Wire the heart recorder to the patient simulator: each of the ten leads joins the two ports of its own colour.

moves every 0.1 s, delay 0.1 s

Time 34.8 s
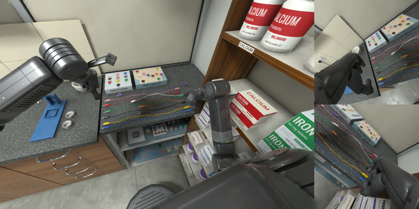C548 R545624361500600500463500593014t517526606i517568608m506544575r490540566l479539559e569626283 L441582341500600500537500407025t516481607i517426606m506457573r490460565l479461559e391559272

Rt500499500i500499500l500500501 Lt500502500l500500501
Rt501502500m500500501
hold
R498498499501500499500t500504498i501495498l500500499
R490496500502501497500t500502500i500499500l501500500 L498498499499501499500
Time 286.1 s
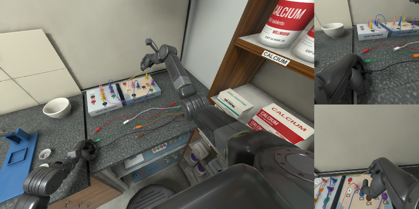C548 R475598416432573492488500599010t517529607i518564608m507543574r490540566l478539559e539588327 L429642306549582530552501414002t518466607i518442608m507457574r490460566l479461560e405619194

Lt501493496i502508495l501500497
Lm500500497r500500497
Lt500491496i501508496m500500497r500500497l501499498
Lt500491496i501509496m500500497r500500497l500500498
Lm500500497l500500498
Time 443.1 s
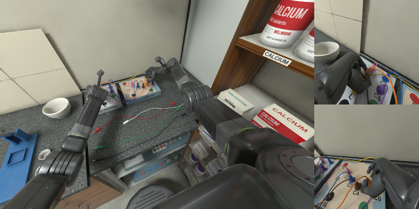C548 R481620416436573476463498593010t517529607i517565608m506543574r490540565l479539560e539580329 L413623391509571569598506481002t517467607i518443608m506455563r490457556l478459551e427601274

R489460483505497498500
R481460474507494497500
R474467466510492497500t500497500i500503500
R467479458512490496500t499493500i499507499
R465489456514490495500i499506500e504521487
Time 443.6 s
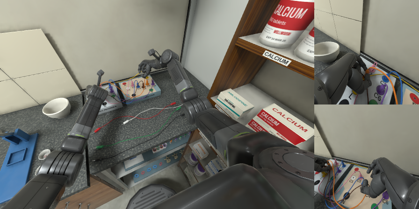C548 R473604404442579481455488589012t517528607i517566608m506543574r490540566l479539560e541591324 L413623391509571569598506481002t517467607i518443608m506455563r490457556l478459551e427601274

R464497454514490495500e505519488
R466502454514489495500i500501500e503518487
R468510454513489496500e505517488
R472519455513490496500e507518487
R475527456512490496500
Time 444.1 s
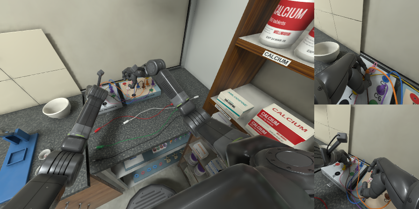C548 R456606382452587492439473574020t516522607i517571608m506543574r490540566l479539560e543602317 L413623391509571569598506481002t517467607i518443608m506455563r490457556l478459551e427601274

R476530459512491496500
R476532469510493496500e498514486
R476533481507494497500e498505495
R481526494e497498501
R487518501501499500500e497495504
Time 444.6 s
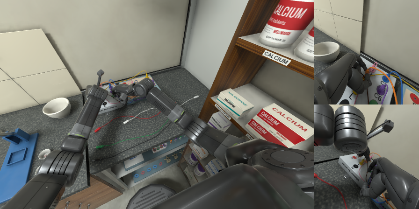C548 R444622367459591501428466560020t516522607i517571608m506543574r490540566l479539560e544610311 L413623391509571569598506481002t517467607i518443608m506455563r490457556l478459551e427601275

R494507502
R499502500
hold
hold
hold
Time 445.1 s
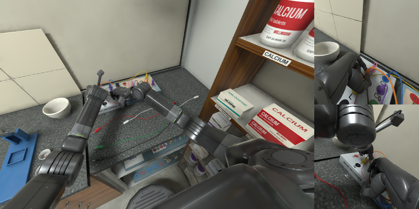C548 R442626368458591502428466560020t516522607i517571608m506543574r490540566l479539560e543609311 L413623391509571569598506481002t517467607i518443608m506455563r490457556l478459551e427601274

hold
R500499500
R500499501
hold
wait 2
R497503498 L499499498
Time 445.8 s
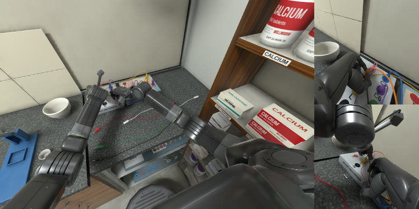C548 R442626369458591502428466560020t516522607i517571608m506543574r490540566l479539560e543609311 L413623391509571569598506481002t517467607i518443608m506455563r490457556l478459551e427601274

R493508497
R491512498 L498499497
R492513500 L497499496
R495512500 L497500496
R499509499 L498500497
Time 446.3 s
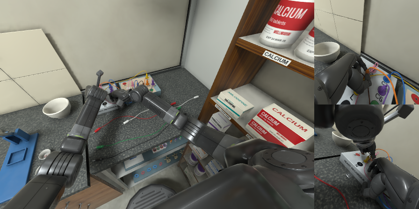C548 R439631369458591502428466560020t516522607i517571608m506543574r490540566l479539560e540609310 L412623391509571569598506481002t517467607i518443608m506455563r490457556l478459551e427601274

R503504496
R505501494
R507501493
R508501493
R509501491
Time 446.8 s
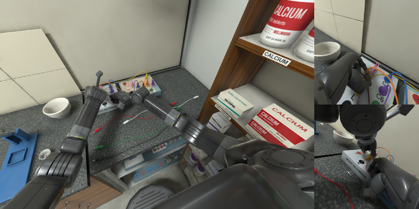C548 R440633367458591502428465560020t516522607i517572607m506543574r490540566l479539560e542611309 L411623390509571569598506481002t517467607i518443608m506455563r490457556l478459551e426602273

R509501491
R510502492i500497500
R508502494
R504500496i500498500
hold
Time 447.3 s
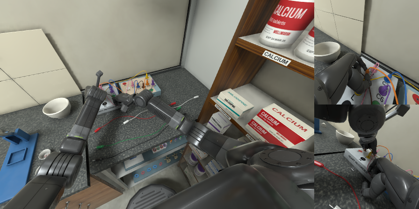C548 R444633363458591502428466560020t516522607i517571608m506543574r490540566l479539560e546613307 L411623390509571569598506481002t517467607i518443608m506455563r490457556l478459551e426602273

Ri500501500
Ri500501500
hold
L501498499501500499500
L502499500502500498500
L503499501502500498500
L503499501
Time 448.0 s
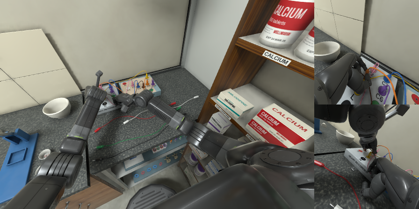C548 R444634363458591502428466560020t516522607i517571608m506543574r490540566l479539560e547613307 L412623391510570570598505481002t517467607i518443608m506455563r490457556l478459551e426602273

hold
L501499500
L500500499
L500501499
L500503499
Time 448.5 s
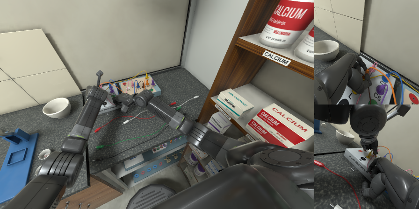C548 R444634363458591502428466560020t516522607i517571608m506543574r490540566l479539560e547613307 L413623391511570571598504481002t517467607i518443608m506455563r490457556l478459551e427602274

L500503499
hold
L500501499
hold
Li501507497
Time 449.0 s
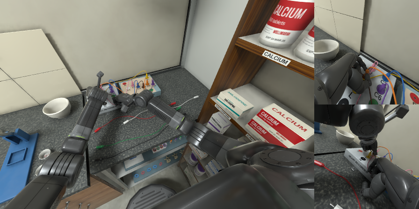C548 R444634363458591502428466560020t516522607i517571608m506543574r490540566l479539560e547613307 L413625391511570571598504481002t517467607i518443608m506455563r490457556l478459551e427602274

L500499499t501492496i502508496
Lt501488493i502512493r500500501l500500501
L500498499t502484491i503515490
L500499499t501486492i500514491r500499500
L498499499t502484491i498513491l501500500
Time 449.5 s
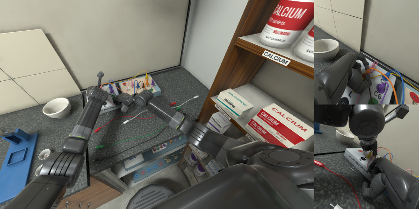C548 R444634363458591502428466560020t516522607i517571608m506543574r490540566l479539560e547613307 L413625391511570571598504481002t517467607i522445608m506455563r490457557l478459552e427602274

L499502498t502485492m500500499
L499503498t503484491i502516490r500500499
Lt502482489i504517489
L500502499t502481488i504518488
hold
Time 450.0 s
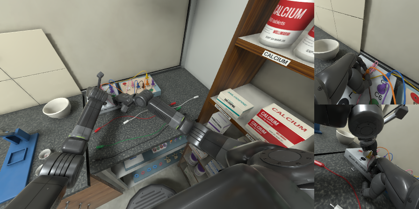C548 R444634363458591502428466560020t516522607i517571608m506543574r490540566l479539560e547613307 L413625391511570571598505481002t518467608i518444609m506455562r490457556l478459551e427602274

hold
L500502499t502478486i504520486
L500503499t503477485i505521485
hold
L501503499
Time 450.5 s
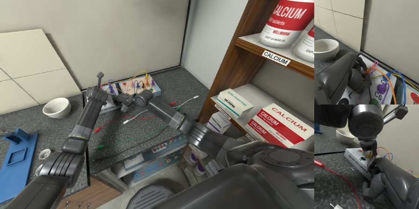C548 R444634363458591502428466560020t516522607i517571608m506543574r490540566l479539560e547613307 L413626392511570571598505481002t518467608i519444609m506455562r490457556l478459551e427602274

hold
hold
L500501499
hold
hold
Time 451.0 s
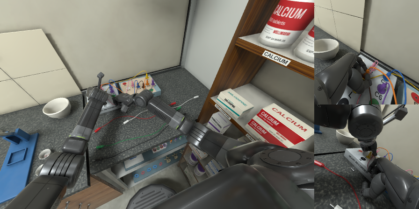C548 R444634363458591502428466560020t516522607i517571608m506543574r490540566l479539560e547613307 L413626392511570571598505481002t518467608i518444609m506455562r490457556l478459551e428602274

Lt503474482i506523482
L500501498t503473481i506524481
L500503498
L500505498
L500507499
L499508499
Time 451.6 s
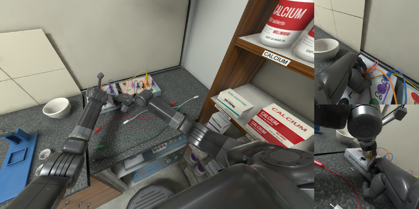C548 R444634363458591502428466560020t516522607i517571608m506543574r490540566l479539560e547613307 L413626391511570571598505481002t518467608i519444609m506455562r490457556l478459551e428602274

L499509498
L500509498
L500509498
L501509499
L500508499
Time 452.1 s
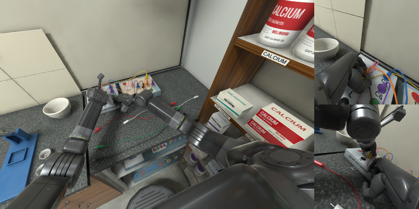C548 R444634364458591502428466560020t516522607i517571608m506543574r490540566l479539560e546613307 L412627392511569571598505481002t518467608i519444609m506455562r490457556l478459551e427602274

hold
hold
L500501498
L500498498500500500500
L500497498t502480486i504517487m500501503r500501502l500500501
Lt500492495i501503495m500502507r500501503l500501503
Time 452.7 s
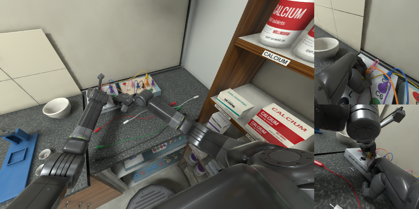C548 R444634364458591502428466560020t516522607i517571608m506543574r490540566l479539560e546613307 L413627391511570571598505481002t518467608i519444609m506455562r490457556l478459551e428603273

Lt499502498i499493498m500500508r500502508l500501505
Lt499505499i499491499m500500509r500502507l500501504
Lt500506500i499491500m500499507
Li499496501m500500506r500501503l500500502
Lt500501500
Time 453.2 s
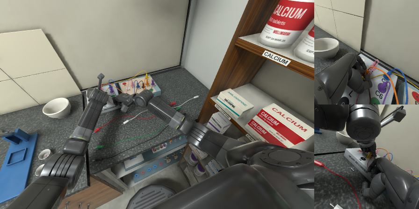C548 R444633363458591502428466560020t516522607i517571608m506543574r490540566l479539560e547613307 L413627391510570571598505481009t517470606i518436607m506457573r490460564l478460556e428603273

L499498499t500499500l501501503
L499492499t500496499i501503499m500500498l501501502
L499485497t500494498i501505498m500501497r500500497l501500498
L498474494t500501500i500501500m500500499r500499500l500500501
L497466491t500502501e490498498
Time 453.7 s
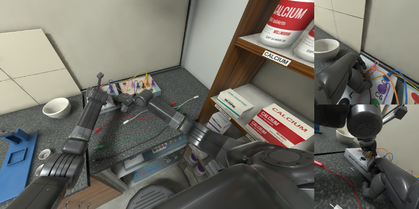C548 R444634363458591502428466560020t516522607i517571608m506543574r490540566l479539560e547613307 L413624391510570571598505481006t518468606i518437607m507457574r490460565l479461558e427603273

L495463488r500500502l500500502e487497497
L494467487i500499500l500500501e487498497
L494475488r499500501e488498497
L496483491e490497498
L498490495e494497499
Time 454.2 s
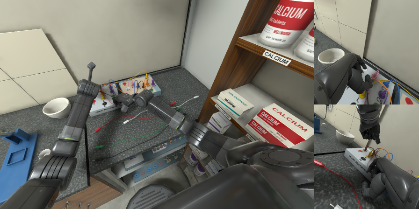C548 R444634363458591502428466560020t516522607i517571608m506543574r490540566l479539560e547613307 L410609386510569571598505481009t518470607i518436608m507457574r490460566l479461560e422602271

Le498498500
Lr501500500
hold
R501498498 L501499498
R502495496 L502497494499502501500e494500498
R505491493501501499500 L502496490496505502500e487498496
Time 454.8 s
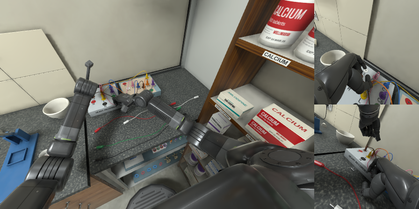C548 R444634363458591502428466560020t516522607i517571608m506543574r490540566l479539560e547613307 L410607384511570571598505481009t518470607i518436608m507457574r490460567l478461560e420602271

R508487490504503499500 L501495486493509503500e478495494
R510486488506506499500 L500496485491514503500e476494492
R512487489508508499500 L499498484490516503500e477494491
R512489491509509499500 L498499484491517502500e484498491
R512491493510509500500 L498500483492518502500e485500489
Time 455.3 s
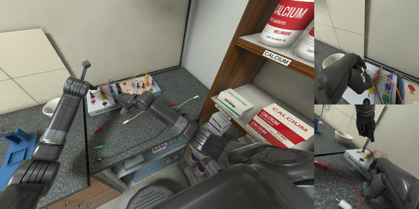C548 R449628359460591511432462563020t516522607i517571608m506543574r490540566l479539560e550617303 L410606378519578559593506463009t518470607i518436608m507457574r491460567l479461560e410600267

R512492493509509500500t500503500i500497500 L498501482492518503500
R513492494509510500500t501505500i501495500 L498501480494518504500
R514492495509510501500 L498502477495519504500
R515493495509510501500i501497500 L498503473497519504500
R516493495509510500500t500502500i500498500e506507484 L499503471500518505500
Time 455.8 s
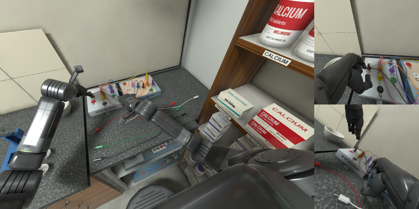C548 R455624357464587533443451566014t517526607i518567608m506543574r490540566l479539560e552624292 L410607368530586541576504435009t518470607i518436608m507457574r491460567l479461560e401600260

R517493496509510500500t500498500i500499500e510504489 L499506467503517507500
R519493497509510500500t500501499i500495499m500500499r500500499l500500499e509505488 L499507465506516508500
R520494496508510500500i499500500m500501500r500500501l501500500 L500508465509514509500
R523494497507511499500t500503499i500498499r500499500 L500507466510512510500
R525494498507511499500t500501500i500502500m500500501r500500501 L500507467511510511500
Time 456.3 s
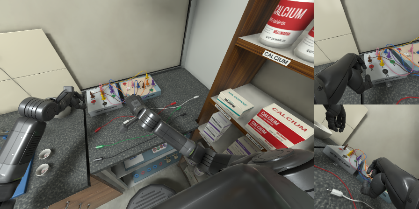C548 R465621357471581552455441567011t517528606i518564607m506543574r490540565l479539559e556627284 L409611351530588538552518417009t518470607i518436608m507457574r491460567l479461560e391604241

R528494499506511498500 L501507469511508513500
R532494500505512497500t500499501 L502508470511507514500
R534494501504512497500 L503507472511506514500
R535496502503512496500 L503507474510504515500
R536496503502512495500e509500493 L504507476509502516500
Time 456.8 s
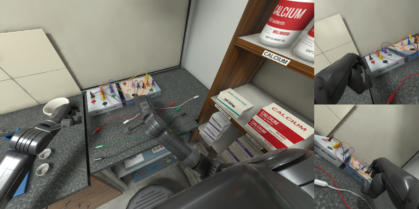C548 R480618357485576564467436569011t517528606i518566607m506543575r490540566l479539560e558630275 L408615336516584551533544417009t518470607i518436608m507457574r491460567l479461560e387606218

R535497504500512493500 L505507477508501517500
R534498505499511493500 L505507478507500517500
R532500505498510493500 L506508479505498517500
R530501505497510492500 L507508481504497517500
R528502505496510492500 L509508482502495518500e522515483
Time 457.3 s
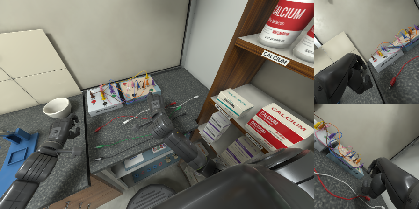C548 R498617359507576565474438575011t517528607i518566607m506543575r490540566l479539560e562630272 L409619324493578562515563424009t518470607i518436608m507457574r491460567l479461560e393612202

R526502505496509492500 L510507483500494518500e524515487
R524503505495508491500 L511507486498492517500e525516493
R522503505495508491500 L511507488496491515500e527516498
R520504505494507491500 L512507490493490514500
R518505505494506491500 L512507491492490512500
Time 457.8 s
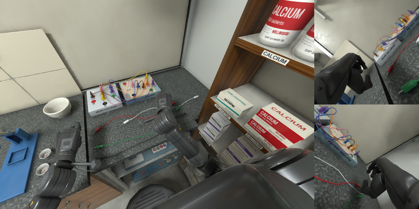C548 R512618361528578556478448583011t517528607i518566607m506543575r490540566l479539560e562630274 L413622316463572559505565424009t518470607i518436608m507457574r491460567l479461560e406620196

R516506505494505490500 L513506493491489510500
R515506504493505490500e494499505 L513506494489489509500
R513506504493504490500e493499505 L513505496488489508500
R511507503492503490500 L513506497487489507500
R510508503492502490500 L513506499487489505500
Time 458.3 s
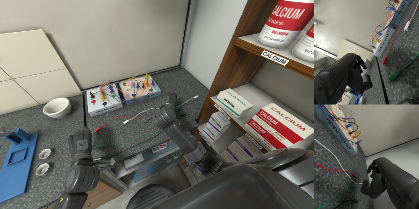C548 R521621362546577544478462590011t517528607i518566607m506543575r490540566l479539560e559629277 L418626311440571538509552415009t518470607i518436608m507457574r491460567l479461560e420627203

R509507503492502491500 L513505500486489504500
R509508503492501491500 L513505500486489503500e520505533
R507509502492501491500 L513505500486490503500e512502535
R506510502492500490500 L511506501486490502500e514501533
R505512502493500490500 L511507501485490501500e521500530
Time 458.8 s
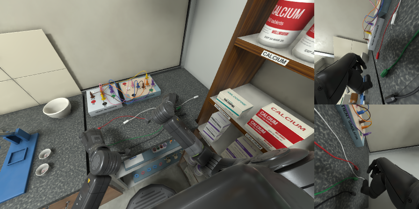C548 R526626363560574531476479595011t517528607i518566607m506543575r490540566l479539560e558628281 L424628309431572508523532408009t518470607i518436608m507457574r491460567l479461560e431631218

R505514501494500491500 L511507501485491501500e525499527
R504516501495501492500 L511507501486492501500e528499522
R503515501497501495500 L508509500489494501500e521499513
R501512500 L505511499492497501500e512499506
R500507499500500499500 L501508498496499501500
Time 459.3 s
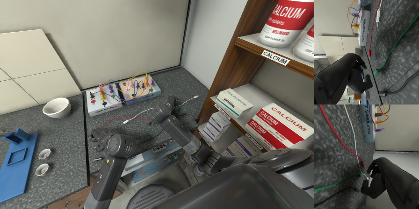C548 R529633363570567524475492596011t517528607i518566607m506543575r490540566l479539560e558628282 L430632308430568480536510407009t518470607i518436608m507457574r491460567l479461560e443631230

hold
hold
hold
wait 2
R499499500 L499500501
L499501501
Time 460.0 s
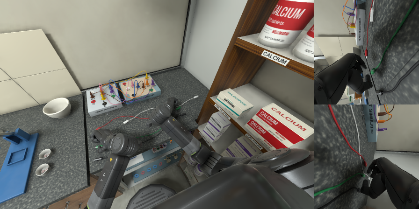C548 R529635363571567524475493596011t517528607i518566607m506543575r490540566l479539560e558628282 L430635308429567477537507407009t518470607i518436608m507457574r491460567l479461560e444631230

hold
R499500500
hold
hold
L500500500500502500500
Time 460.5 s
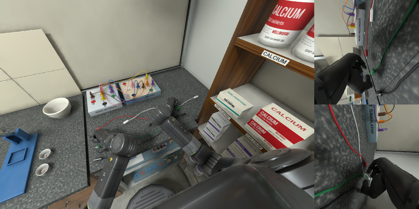C548 R529635363571567524475493596011t517528607i518566607m506543575r490540566l479539560e558628282 L430635308429567477537507407009t518470607i518436608m507457574r491460567l479461560e444631230

L500501499500504500500
L499503499500506500500
L499505499500508500500
L499508498500507500500
L500511498500505500500t500497500i500502500
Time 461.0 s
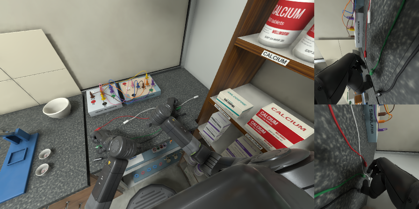C548 R529635363571567524475493596011t517528607i518566607m506543575r490540566l479539560e558628282 L430636309428567482530507405009t518470607i518436608m507457574r491460567l479461560e442631227

L500511499t500495500i500505501
L500508500500501500500
L500504501i501505500
Li501504500
L499501500t501502500i500501499
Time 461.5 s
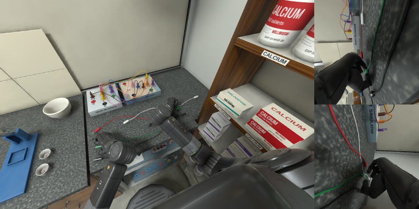C548 R529635364571567524475493596011t517528607i518566607m506543575r490540566l479539560e558628282 L430641308427567486525507403003t517466607i518440609m507457574r491460567l479461560e440632224

Lt501499498i500504497m500500499r500500498l500500499
Lt502495497i501507496m500500497r500500497l501500497
Lt502493496i502509495
Lm500500497r500500497
Lt502492497i502509496m500500497r499500497l501500497
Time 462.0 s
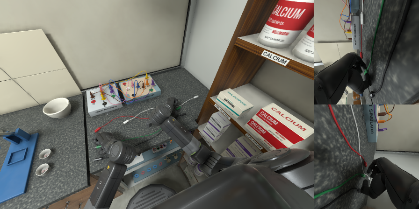C548 R529635364571567524475493596011t517528607i518566607m506543575r490540566l479539560e558628282 L430641308427567486525507403002t517466605i518442608m507457572r491460564l479461558e440632224

Lm500500497
Lm500500497r500500497
Lm500500497r500500497l500500498
hold
L500500499t501492496i501509495m500500497r500499497l500500498
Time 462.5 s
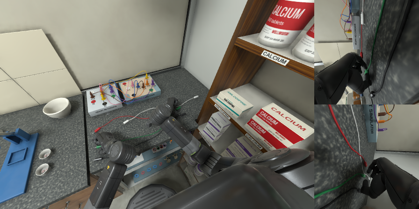C548 R529635364571567524475493596011t517528607i518566607m506543575r490540566l479539560e558628282 L430641309427567486525507403001t517466606i519442608m507457567r490460559l479461554e440632224

L499496499
L497490499
L493482500501500498500t501495498i500507497m500499498r499499499l500499499
L489479501501500496500t501497499i500504498
L481482504502499493500m500499499r500499499
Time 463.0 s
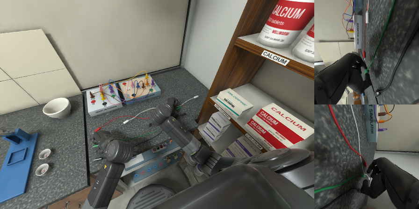C548 R529635363571567524475493596011t517528607i518566607m506543575r490540566l479539560e558628282 L429637308428568486525507403001t518466606i519442608m507456564r490459557l479460552e440632225

L474488507503499491500r500498499l500499499
L471492508503499489500t500497498
L474494507503499490500e486497505
L480495505503499492500e485497505
L487496503502499495500e486497504
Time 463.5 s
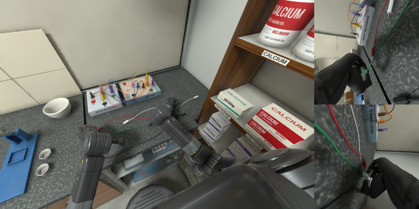C548 R529635364571567524475493596011t517528607i518566607m506543575r490540566l479539560e558628282 L417631312441580488528507404002t518466606i519442608m507455563r490457556l478459551e435631228

L493498502501500497500
hold
hold
hold
L500499499
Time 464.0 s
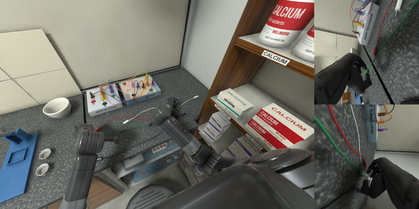C548 R529635363571567524475493596011t517528607i518566607m506543575r490540566l479539560e558628282 L415631313444582489529507404002t518466606i519442608m507455563r490457556l478459551e431630229

hold
R499501501t500502499i500499500m500500499
R499504504t500504498i500497499m500500497r500500498l500500498
R498508506t500502499i500499500m500500499r500500499l499500500
R498511505t500499501m500500501r500500501
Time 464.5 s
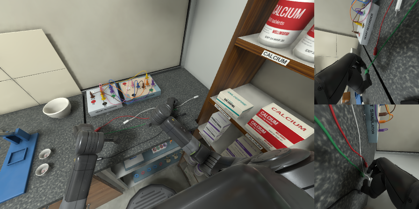C548 R529636365571567524475493596008t517530605i518564607m506543573r490540565l479539559e558628282 L415631312444582489529507404002t518466606i519442608m507455563r490457556l478459551e431630229

R499511503t500503501i500496501r500500501l500500501
R500509501
R500505500i500495500
Rt500503500i500495500
hold
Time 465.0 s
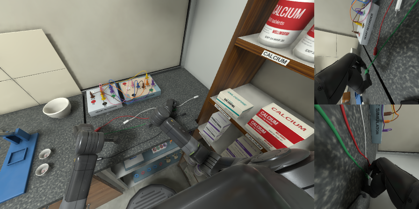C548 R528641366571567524475493596003t516533606i518560608m506543574r490540566l479539560e558628282 L415631312444582489529507404002t518466606i519442608m507455563r490457556l478459551e431630229

R500501500t501499500i500498499
Rt502502498i501495497m500500498r500500498l500500498
Rt502506496i502492495m500500497r500500497l501500497
Rt502508496m500500497r500500497
Rt502508497i502491495m500500497r500500497l501501497
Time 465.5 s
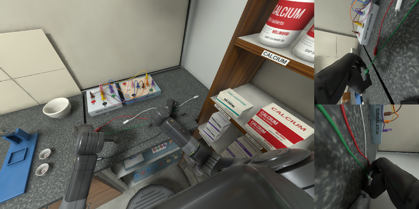C548 R528641366571567524475492596001t517534605i519558608m506543572r490540564l479539557e558628282 L415631312444582489529507404002t518466606i519442608m507455563r490457556l478459551e431630229

Rt501508497m500500497r500500497
Rm500500497r500500497l500500498
Rm500500497r500500497l500500498
hold
R500499499i501490495m500500497r500501497l500501498 L500498500
R499490499500500501500 L501490501
